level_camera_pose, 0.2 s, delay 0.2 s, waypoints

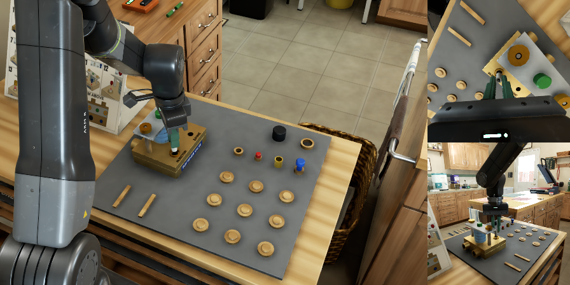R -102 742 752, 0 100 0, -35 0 94, 13. Base. Camera 1677, 0 71 71, 100 1 0
R474685438500600500465500594013 B500500500

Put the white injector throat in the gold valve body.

R474689438500600500465500594007
